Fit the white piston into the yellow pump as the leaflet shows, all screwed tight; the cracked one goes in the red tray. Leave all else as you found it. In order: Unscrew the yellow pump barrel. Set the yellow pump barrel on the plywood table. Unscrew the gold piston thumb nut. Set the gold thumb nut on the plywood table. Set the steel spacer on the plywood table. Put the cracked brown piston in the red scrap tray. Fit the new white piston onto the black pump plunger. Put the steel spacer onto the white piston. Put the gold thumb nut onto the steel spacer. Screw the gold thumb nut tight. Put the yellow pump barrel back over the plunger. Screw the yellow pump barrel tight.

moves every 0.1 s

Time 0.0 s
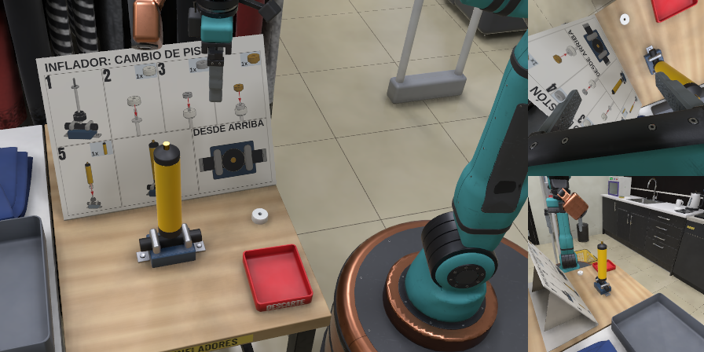C543 R490668486500600500504500400110

R501499500500500500460
R500492498500505500460
R499483496500513500460
R496474488500524500500
R492470478500535500500
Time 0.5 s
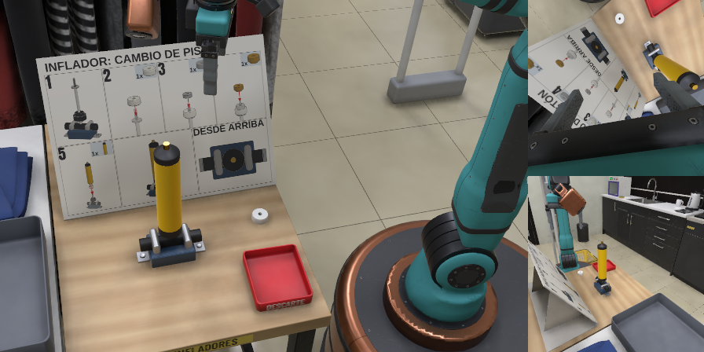C543 R489663484500600500488500401093

R487473467500543500461
R484480461500548500500
R483488457500550500500
R483494457500551500500
R483498456500551500500
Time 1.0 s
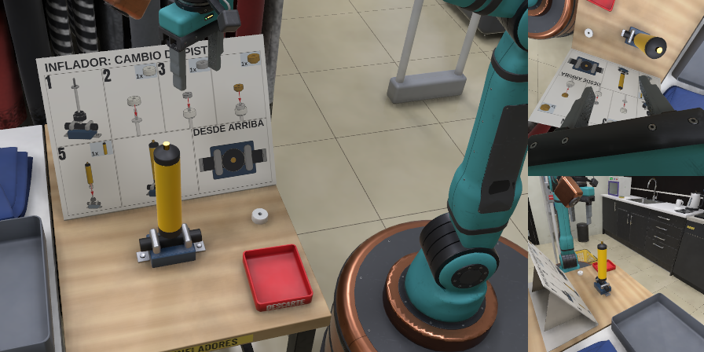C543 R482657468500600500429500429065

R482501456500551500500
R482505456499550500500
R482511457499547500500
R485515465499541500500
R490519475500532500500
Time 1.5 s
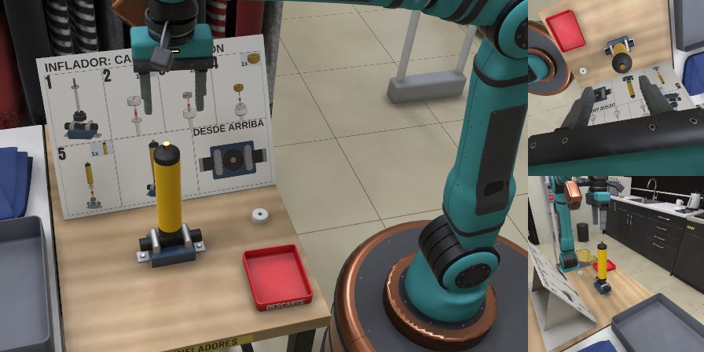C543 R475661452500600500401500486065

R495516486500521500500
R499510494
hold
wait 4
R502498501
hold
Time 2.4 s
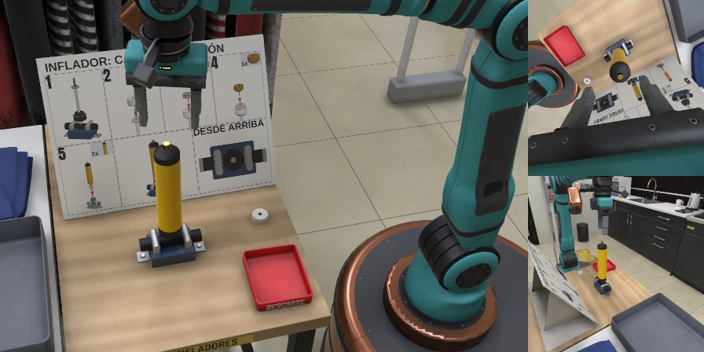C543 R474664449500600500400500499065

hold
hold
R501500501500501500500
R500509501500507500500
R500521502500514500500
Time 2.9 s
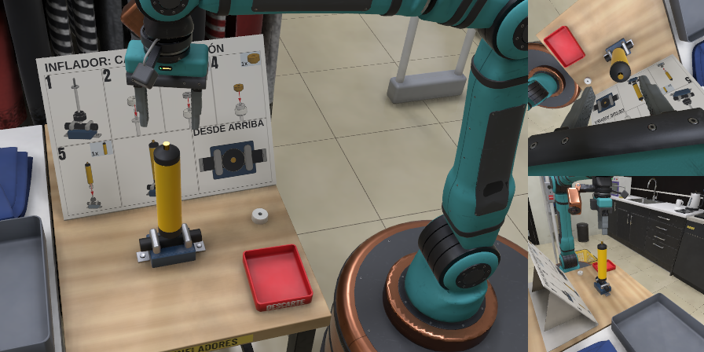C543 R474665449500600500400500503065

R499534502500524500500
R498543502500532500500
R498547502500536500500
R498547502500536500500
R498540502500530500500
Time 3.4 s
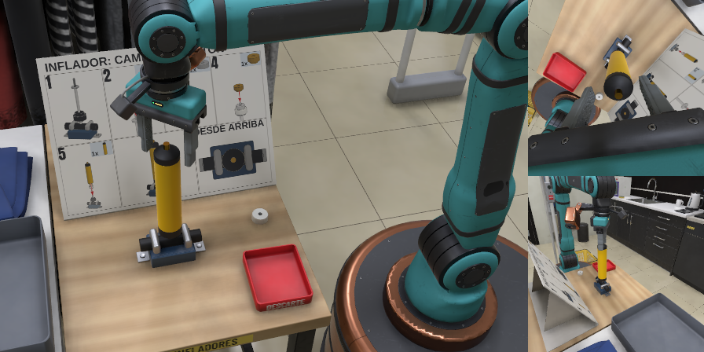C543 R473683450500600500410500544065

R499531502500522500500
R499519501500513501500
R500510501500506501460
R501502501500502500460
R501499501500500500460
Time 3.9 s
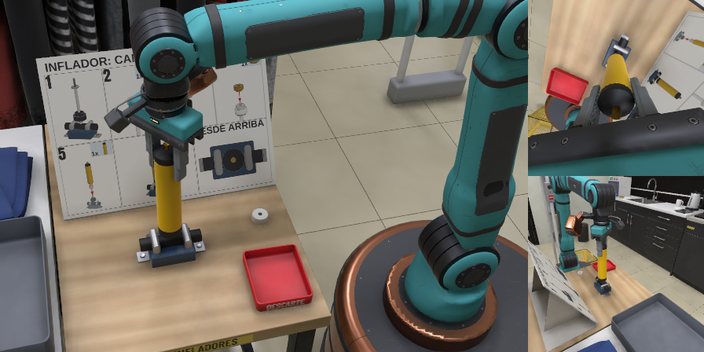C543 R472690450500600500418500558041

R501499500500500500460
R502499500500500500490
R502499500500500500490
R502499500500500500490
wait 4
R502499500500478500500
R502499500500455500500
R502499500500435500500
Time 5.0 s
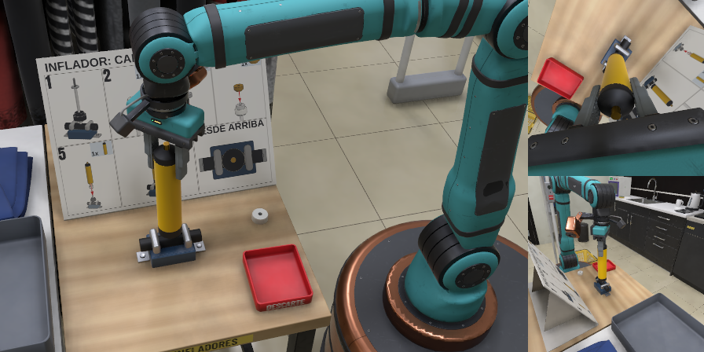C543 R472690450500600500406500535041

R502499500500427500500
R502499500500425500500
R502499500500425500500
R502499500500425500500
R502499500500425500500
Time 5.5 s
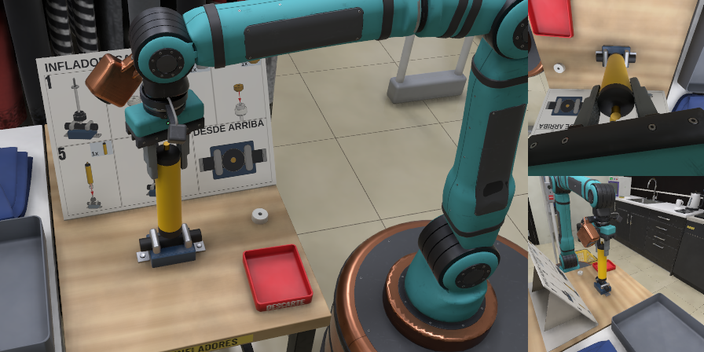C543 R472690450500600500421500439041

R502499500500425500500
R502499500500425500500
R502499500500426501500
R502499500500426501500
R502499500500425501500
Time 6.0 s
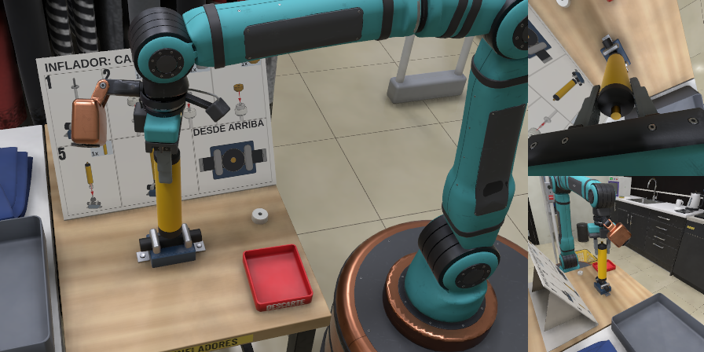C543 R472690450500600500510500400041

R502499500500425500500
R502499501500425500500
R502499501500425500500
R502499501500425500500
R502499501500425500500
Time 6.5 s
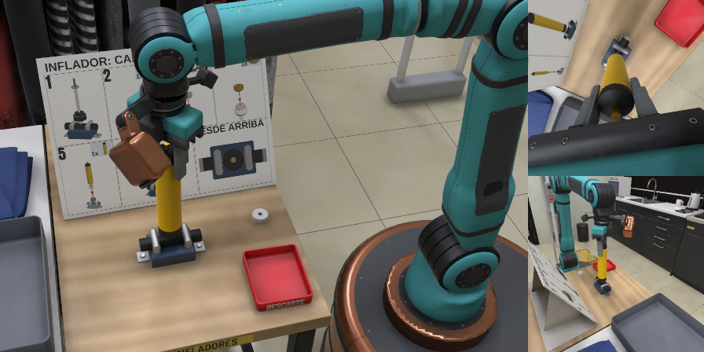C543 R472689450500600500590500457041

R502499501500426500500
R502499501500426500500
R502499500500426500500
R502499500500425500500
R502499501500425500500
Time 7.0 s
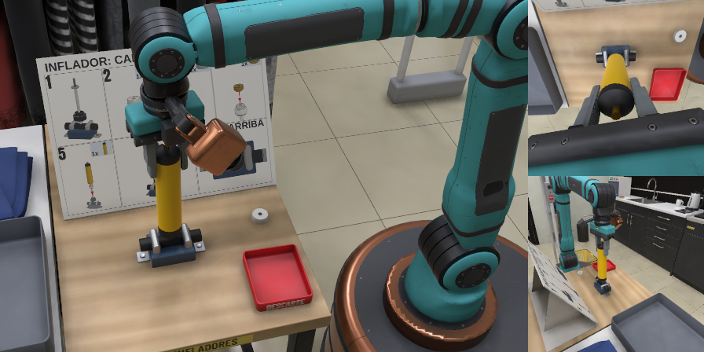C543 R472689450500600500584500554041

R502499501500429500500
R501499501500448500500
R501499501500470500500
hold
hold
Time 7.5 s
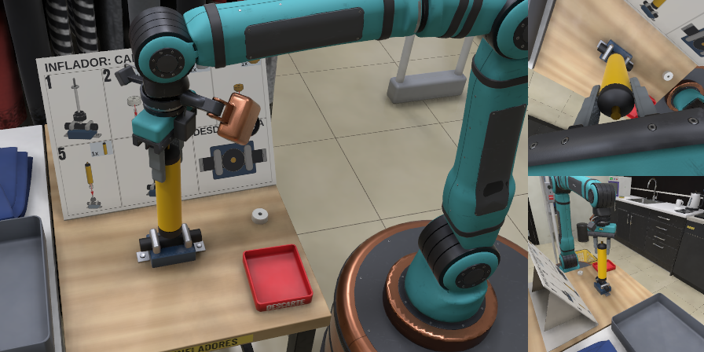C543 R472689450500600500543500590041

hold
hold
R502499500500500500511
hold
hold
hold
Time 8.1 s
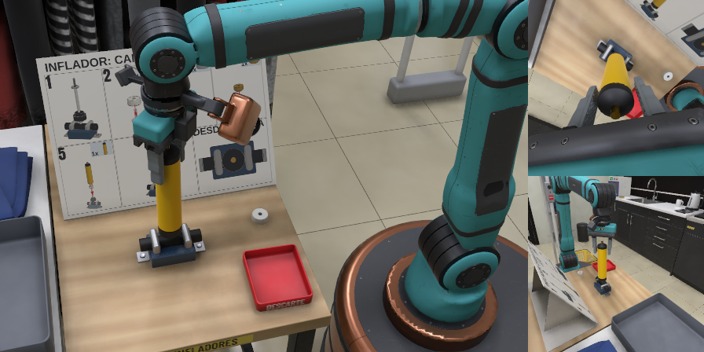C543 R473689450500600500543500590052

R501499501500512500500
R501499501500534500500
R501499501500556500500
R500499501499569500500
R500499501499574500500
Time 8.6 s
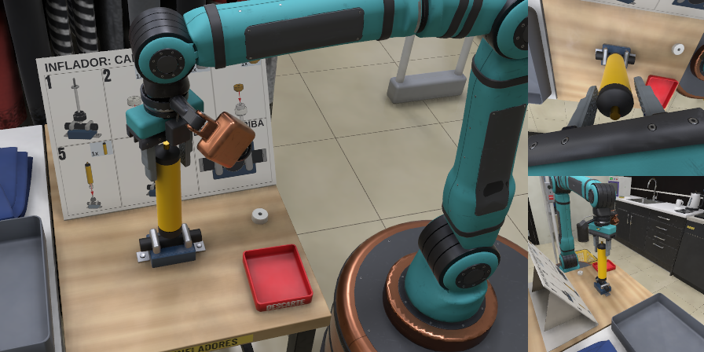C543 R472689450500600500585500553052

R501499501499576500500
R501498501500576500500
R501498501500576500500
R501498501500575501500
R501499500500575501500
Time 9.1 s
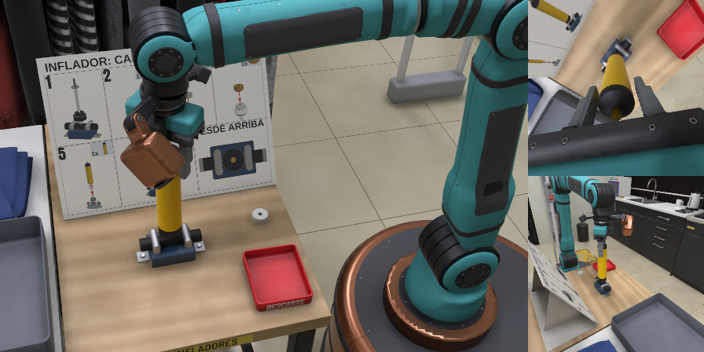C543 R472689451500600500588500453052

R501499500500575501500
R501499500500576500500
R501499501500576500500
R501499501500576500500
R501499501500576500500
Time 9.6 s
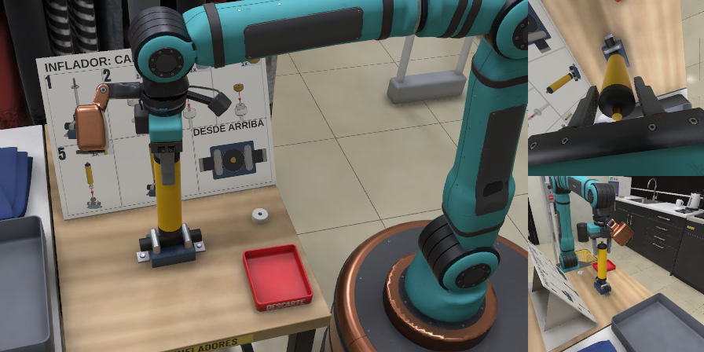C543 R472689451500600500504500400052

R501499500500575500500
R501499500500575500500
R501498500500575500500
R501498500501576500500
R501498501501576500500
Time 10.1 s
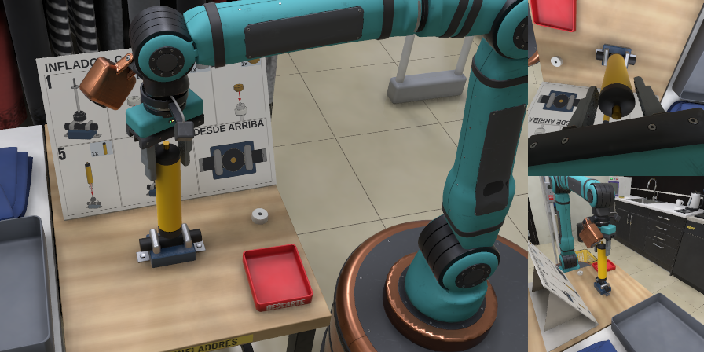C543 R472689451500600500416500446052

R501499500501576500500
R501499500500575500500
R501499500500572500500
R501499501500566500500
R501499501500551500500
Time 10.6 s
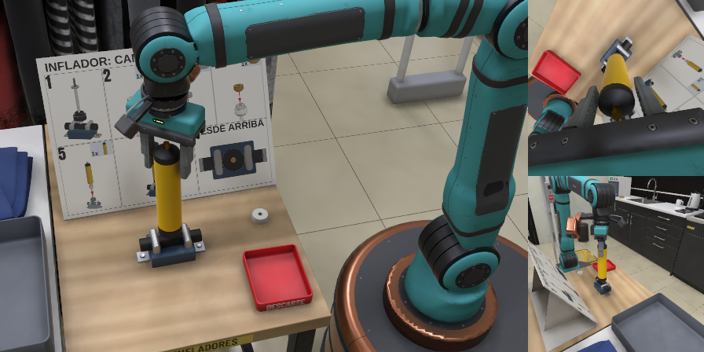C543 R472689451500600500409500541052

R501499501500531500500
hold
hold
hold
hold
R501499500500500500460
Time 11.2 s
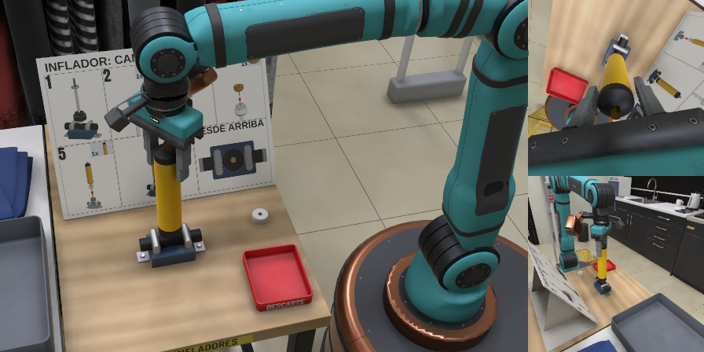C543 R472689451500600500418500558052

R501499500500500500460
R501499500500500500460
R501498500500500500490
R501498500500488500490
R501498500500466500490
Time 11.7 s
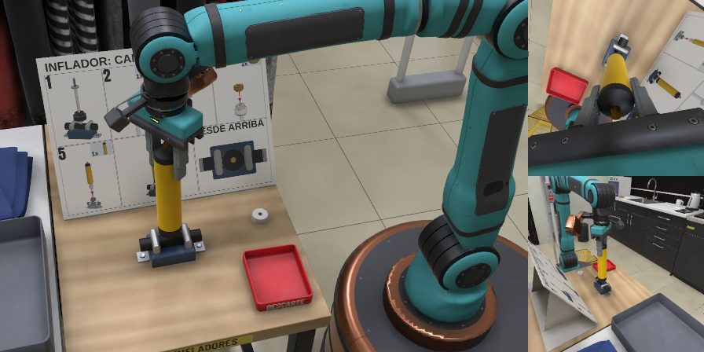C543 R472689451500600500417500557041

R501498500500445500500
R501498500500432500500
R501498500500428500500
R502498500500427500500
R502498500500426500500
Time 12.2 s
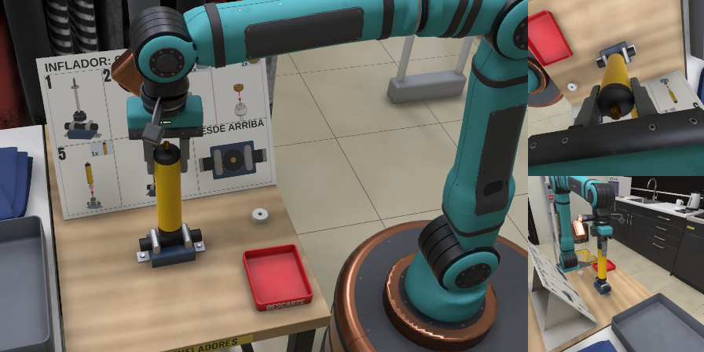C543 R472689451500600500403500475041

R502498500500426500500
R502498500500426500500
R502498500500426500500
R502498501500426500500
R502498501500426500500
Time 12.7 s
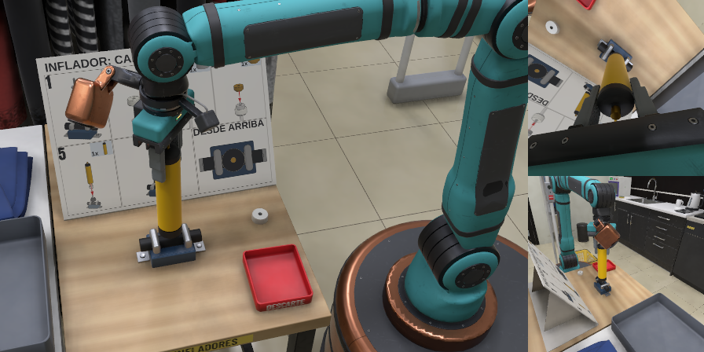C543 R472689450500600500470500404041

R502498501500426500500
R502498501500426501500
R502498501500426501500
R502499501500426501500
R502499501500426501500
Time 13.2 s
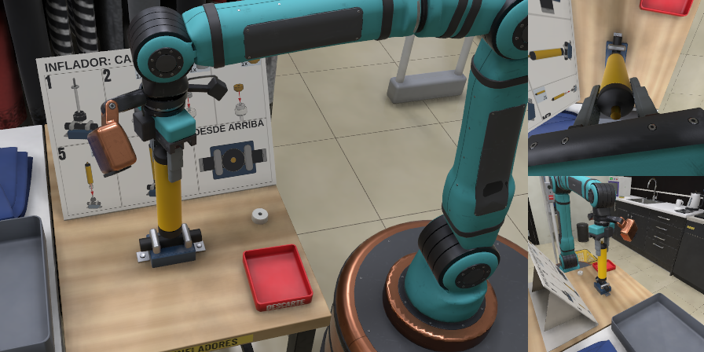C543 R472689450500600500566500425041

R502499501500426500500
R502499502500426500500
R502499502500426500500
R502499502500426500500
R502499502500426500500
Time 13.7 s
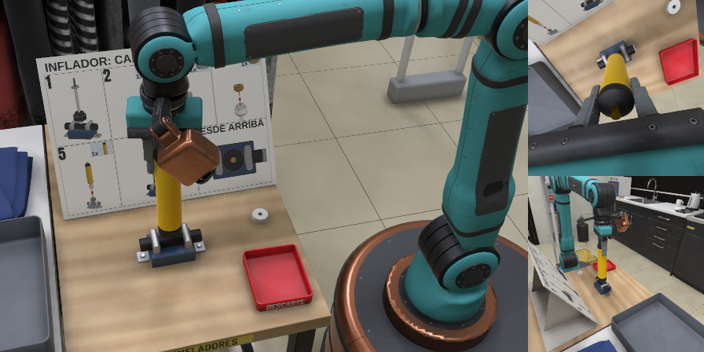C543 R472689450500600500599500517041

R501499502500426500500
R501499502500426500500
R501499502500439500500
R501499501500460500500
hold
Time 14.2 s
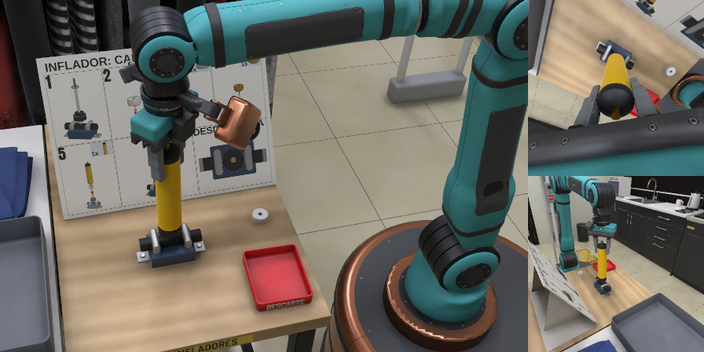C543 R472689450500600500548500588041

hold
hold
hold
R501499501500500500511
hold
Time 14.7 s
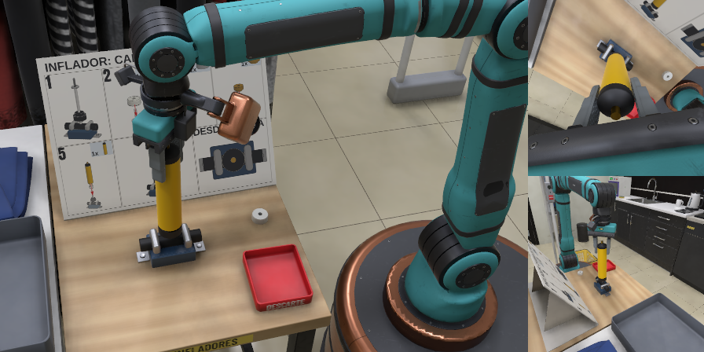C543 R472689450500600500543500590052

hold
hold
R501498501500504500500
R501498501500523500500
R501499501500546500500
R501499501500564500500
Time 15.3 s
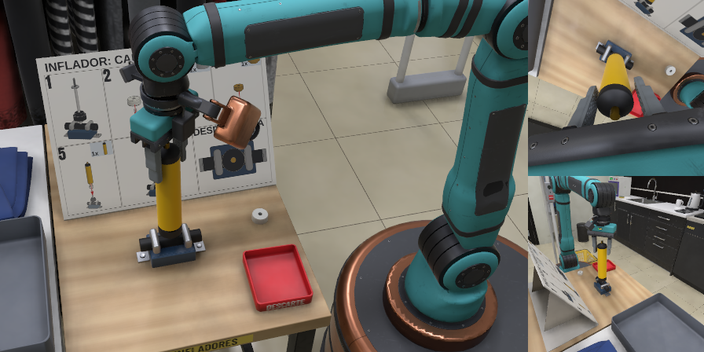C543 R472689451500600500559499581052

R501499500499572501500
R501499500499575501500
R501499500499576501500
R501499501500576500500
R501499501500576500500
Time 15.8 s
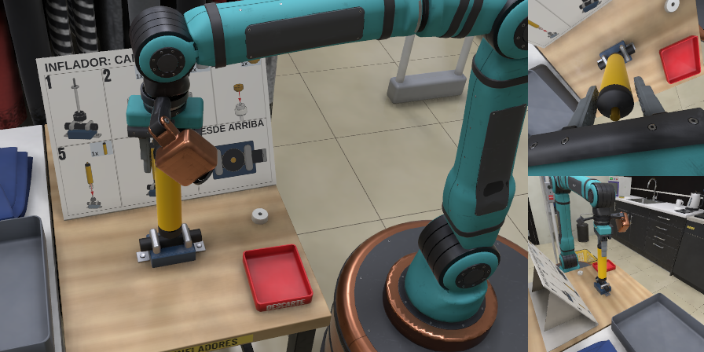C543 R472689450500600500600500492052

R501498501500575500500
R501498500500575500500
R501498500500575501500
R501499500500576501500
R501499501500576501500
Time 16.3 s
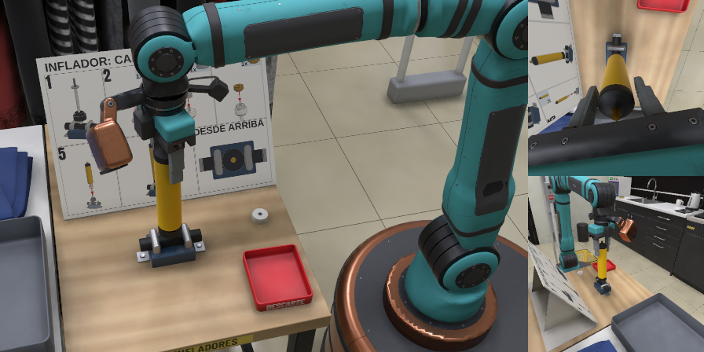C543 R472689450500600500544500410052

R501499501500576500500
R501499501500576500500
R501499500500575500500
R501499500500575500500
R501498500500575500500
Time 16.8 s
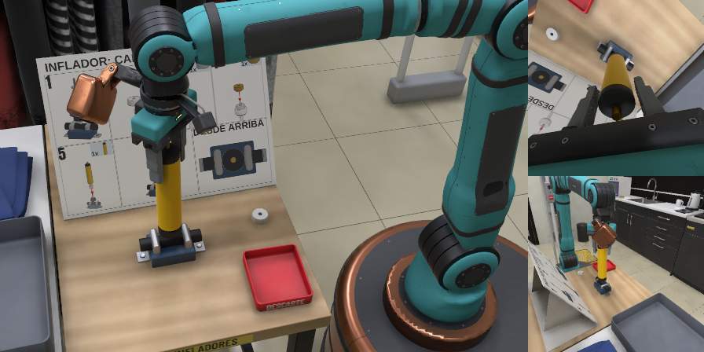C543 R472689451500600500444500417052

R501499501500576500500
R501499501501576500500
R501499501501576500500
R501499500500574500500
R501498500500569500500
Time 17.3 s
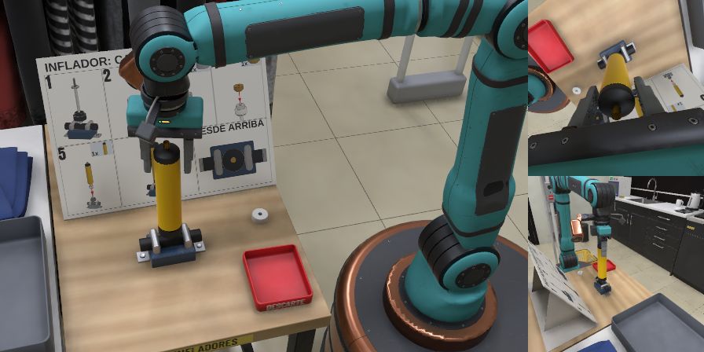C543 R472689451500600500400500506052

R501498500500560500500
R501498500500541499500
R501499500
hold
R501499501
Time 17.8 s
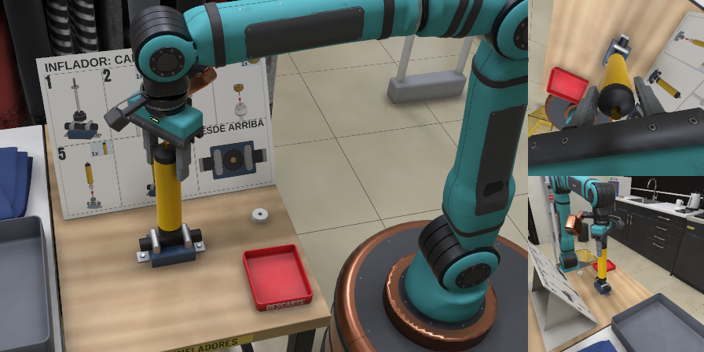C543 R472689450500600500418500558052

hold
R501499501500500500460
R501499501500500500460
R501499500500500501460
R501499500500500501490
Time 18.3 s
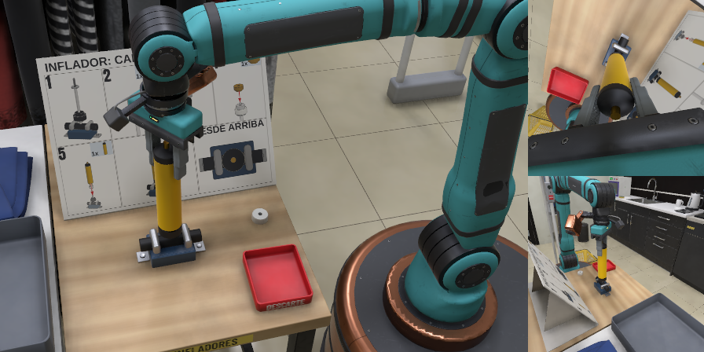C543 R472689451500600500418500558041

R501499500500496501490
R501499500500477500490
R501499500500455501500
R501499500500438501500
R501499500500430501500
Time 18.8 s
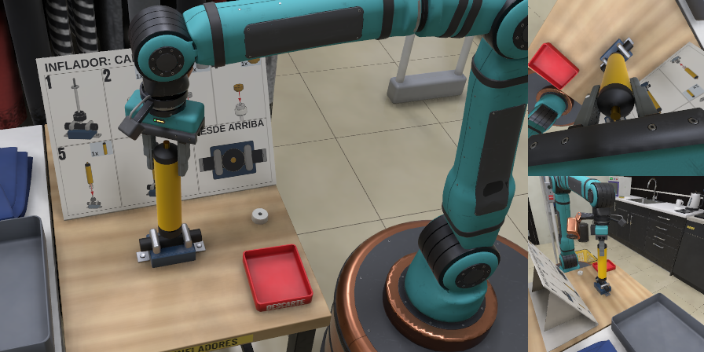C543 R472689451500600500401500515041

R501499500500427501500
R501499500500426501500
R502499500500426501500
R502499500500426501500
R502499500500426500500
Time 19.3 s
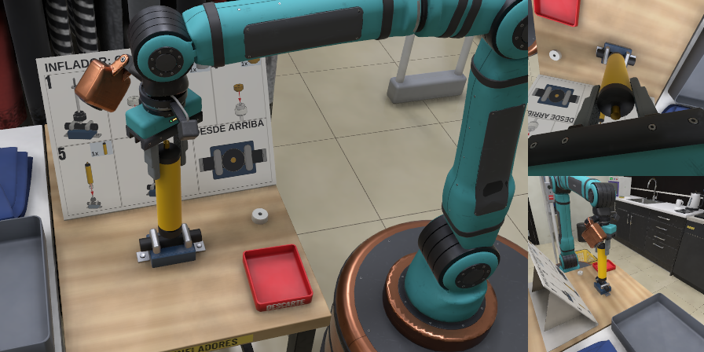C543 R472689451500600500435500424041

R502499500500426500500
R502499501499426500500
R502499501499426500500
R502499501499426500500
R502499501499426500500
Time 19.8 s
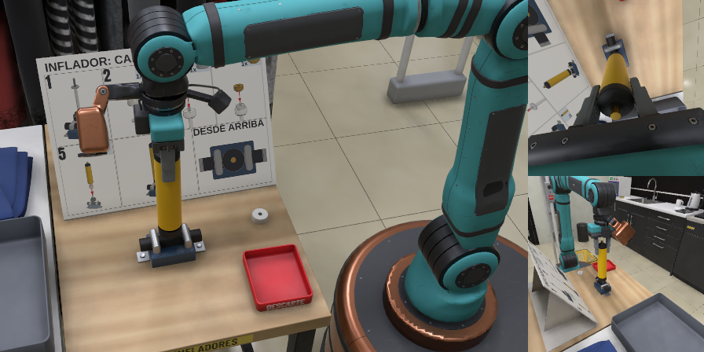C543 R472689450500600500530500405041

R503499501500426500500
R502499501500426500500
R502499501500426500500
R502499501500426500500
R502499502500426500500
